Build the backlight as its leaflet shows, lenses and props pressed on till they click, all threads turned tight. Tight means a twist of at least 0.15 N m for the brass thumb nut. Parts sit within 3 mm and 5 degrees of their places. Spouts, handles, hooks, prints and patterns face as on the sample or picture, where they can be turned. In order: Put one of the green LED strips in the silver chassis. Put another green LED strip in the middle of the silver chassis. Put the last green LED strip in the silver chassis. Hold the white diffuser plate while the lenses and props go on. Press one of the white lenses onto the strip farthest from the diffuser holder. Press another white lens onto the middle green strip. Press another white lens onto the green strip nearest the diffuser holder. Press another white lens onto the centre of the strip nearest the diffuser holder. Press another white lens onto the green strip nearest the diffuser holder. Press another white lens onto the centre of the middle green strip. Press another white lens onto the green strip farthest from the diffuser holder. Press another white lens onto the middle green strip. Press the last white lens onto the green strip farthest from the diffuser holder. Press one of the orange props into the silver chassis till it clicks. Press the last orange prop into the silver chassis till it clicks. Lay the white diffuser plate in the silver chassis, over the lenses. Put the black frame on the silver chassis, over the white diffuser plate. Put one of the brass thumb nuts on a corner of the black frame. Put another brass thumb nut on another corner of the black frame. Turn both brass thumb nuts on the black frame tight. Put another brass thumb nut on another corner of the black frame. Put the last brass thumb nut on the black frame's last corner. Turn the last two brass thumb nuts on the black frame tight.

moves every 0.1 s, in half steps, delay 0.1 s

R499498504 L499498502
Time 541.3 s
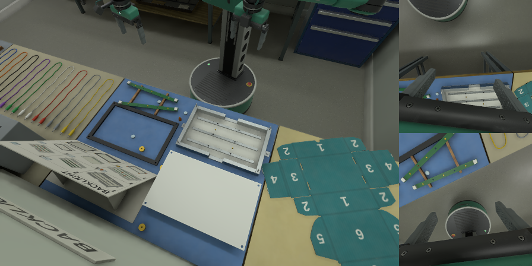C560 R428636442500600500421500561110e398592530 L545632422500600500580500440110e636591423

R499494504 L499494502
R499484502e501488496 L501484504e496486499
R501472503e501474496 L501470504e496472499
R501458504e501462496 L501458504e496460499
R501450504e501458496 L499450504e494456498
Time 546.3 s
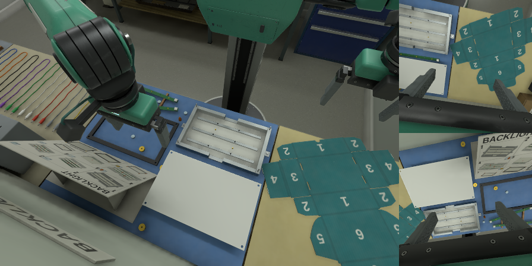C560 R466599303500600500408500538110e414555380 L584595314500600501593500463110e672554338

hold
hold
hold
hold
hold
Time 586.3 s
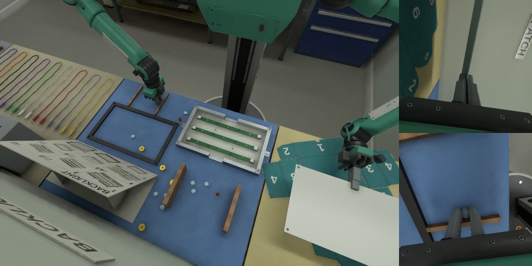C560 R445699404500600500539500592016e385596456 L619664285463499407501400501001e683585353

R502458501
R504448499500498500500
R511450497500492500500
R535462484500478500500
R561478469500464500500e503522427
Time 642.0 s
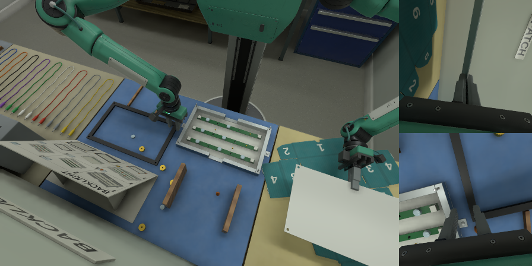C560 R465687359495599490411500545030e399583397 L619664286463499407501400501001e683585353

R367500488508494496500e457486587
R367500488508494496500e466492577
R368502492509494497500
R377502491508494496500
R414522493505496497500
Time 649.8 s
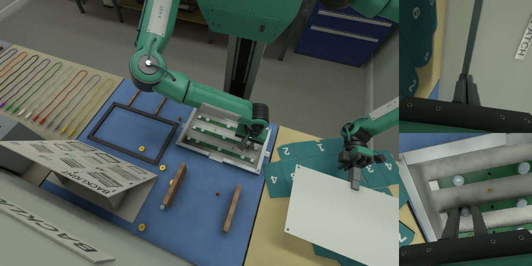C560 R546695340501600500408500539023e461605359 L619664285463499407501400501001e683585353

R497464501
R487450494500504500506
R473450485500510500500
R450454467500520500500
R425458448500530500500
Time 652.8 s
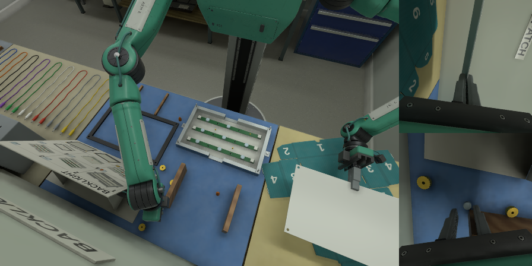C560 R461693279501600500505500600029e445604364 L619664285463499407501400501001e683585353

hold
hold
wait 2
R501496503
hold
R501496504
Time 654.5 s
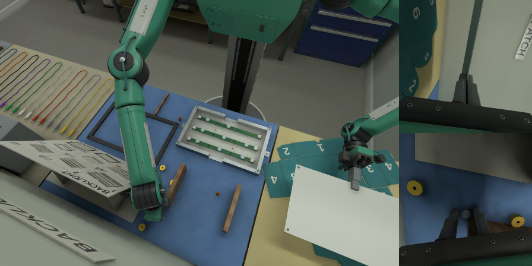C560 R460698280500600500504500600029e446607365 L619664285463499407501400501001e683585353

hold
hold
hold
hold
hold
R499466504
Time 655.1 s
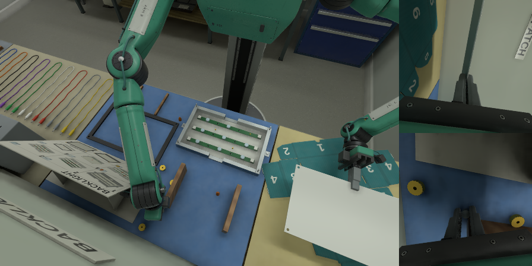C560 R460698280500600499505501600016e446606365 L619664285463499407501400501001e683585353

R499430504
R499396504
R502382507
R509374511
R522384522503498499500
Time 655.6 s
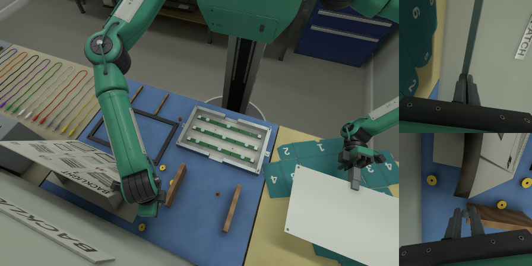C560 R460676280500600499504501600016e435596366 L619664285463499407501400501001e683585353

R553424549502492501500e470452507
R585470574502486501500e479472508
R602504588500482500500
R603514589501480498500
R607520592503478499500
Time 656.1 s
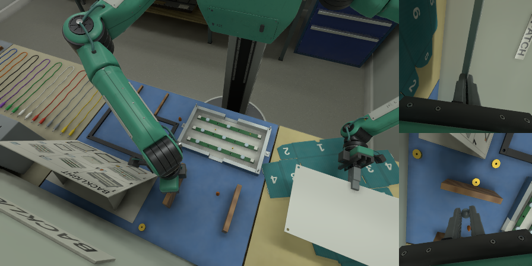C560 R479664295499600499494501600016e427584369 L619664285463499407501400501001e683585353

R607520590503474499500
R607522590501468498500
R605520589501464498500
R605520589500460500500
R605520589500456500500
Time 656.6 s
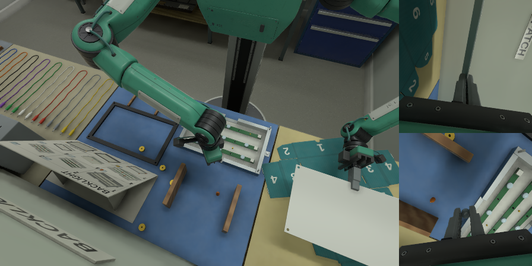C560 R507670318500600500467500594016e431588367 L619664285463499407501400501001e683585353

R605520589501450498500
R605518589501446498500
R605518589500442500500
R603518589502440501500
R593520581502442501500
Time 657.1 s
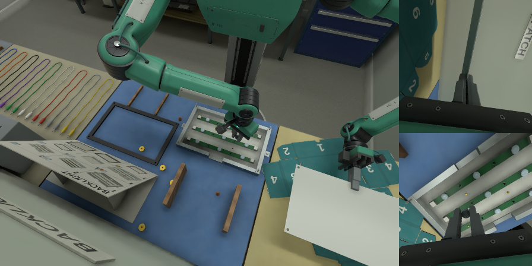C560 R536675341500600500427500568016e446592360 L619664285463499407501400501001e683585353

R581520569500450500500
R554528547501466498500
R527536526501482498500
R507540511
R501538504
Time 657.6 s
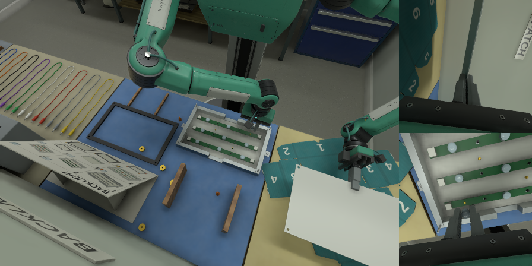C560 R551683354500600500409500541016e463598357 L619664285463499407501400501001e683585353

R499524502
hold
R499500502
hold
hold
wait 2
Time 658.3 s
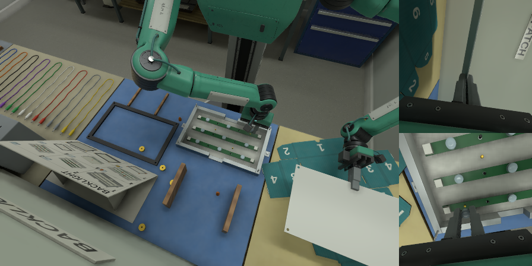C560 R551688354500600500409500541016e464601358 L619664285463499407501400501001e683585353

R497498501
hold
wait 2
R501516503
R501530503498498499500
R501530503
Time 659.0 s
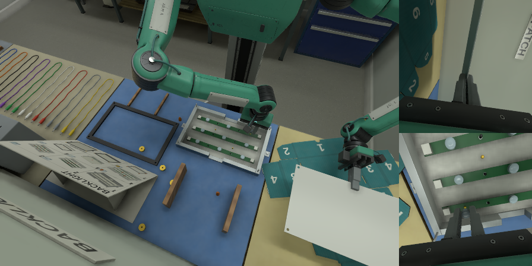C560 R551690354500600500409500541016e464602358 L619664285463499407501400501001e683585353

R499522502
R499516502
R499512502
R499510502
R499514502
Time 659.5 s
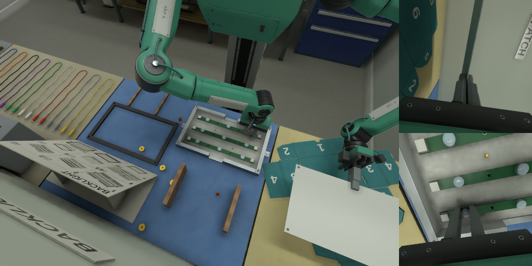C560 R551695354500600500408500540016e465605359 L619664285463499407501400501001e683585353

R499518502
R499522502
hold
hold
R499508502
R499498504
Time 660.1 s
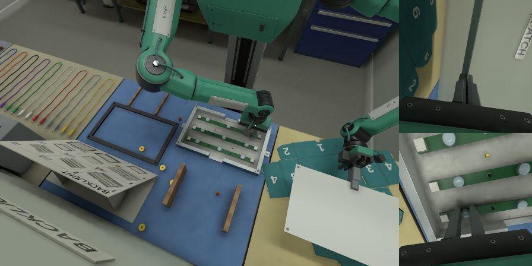C560 R551696354500600500408500540016e466605359 L619664286463499407501400501001e683585352

R499496504
hold
hold
hold
hold
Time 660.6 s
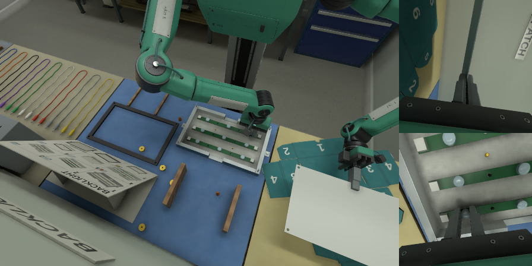C560 R552695354500600500408501540016e465605359 L619664285463499407501400501001e683585353

R499498502500500500510
R499498502500500500507
hold
hold
R499496502
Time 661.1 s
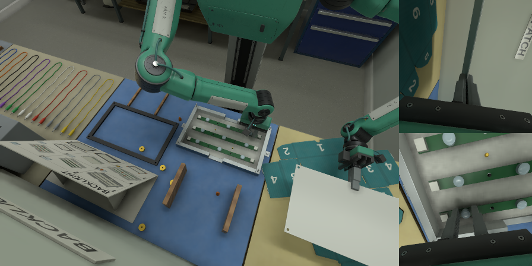C560 R551695354500600500408501540023e465605359 L619664285463499407501400501001e683585353

R499478502
R496460499500500500504
R487456483
R476466465
R459482438
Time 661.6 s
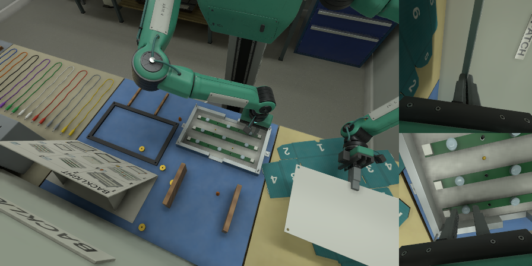C560 R551689352500600500408501540027e463601358 L619664285463499407501400501001e683585353

R447494417
R438500400
R437502397
R435502397
R435500397
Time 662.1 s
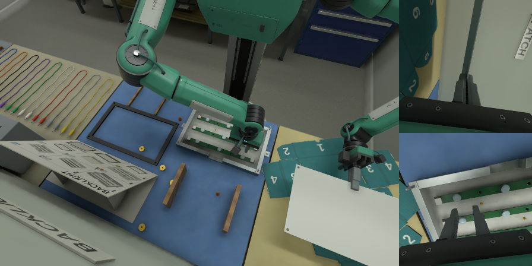C560 R537687330500600500408500540027e455597358 L619664285463499407501400501001e683585353

R435500397
R435502397500498500500
R436502399
R442502407
R455510431
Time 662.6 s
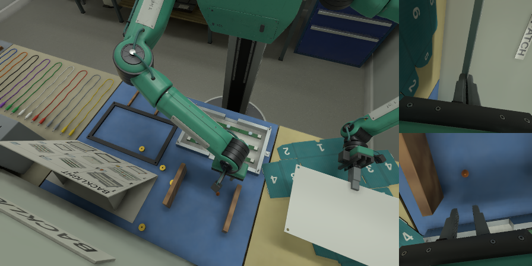C560 R520688302501600501408500539027e455597359 L619664285463499407501400501001e683585353

R471516455
R485512480
hold
hold
R499498504
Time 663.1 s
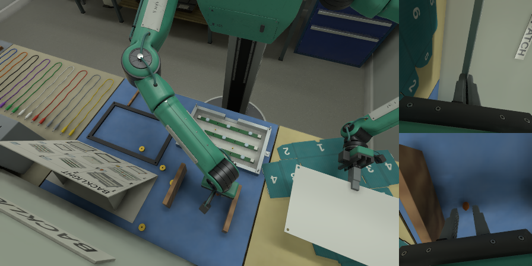C560 R513691291500600501408500539027e459600358 L619664285463499407501400501001e683585353

hold
R499506502
R499520502497500501500
R499532504
R499532504
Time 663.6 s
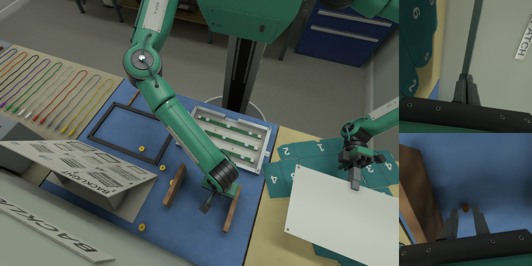C560 R513694291500600500408500539027e459601358 L619664285463499407501400501001e683585353

R499522502
R499510502
hold
hold
R499498504500500500473
hold
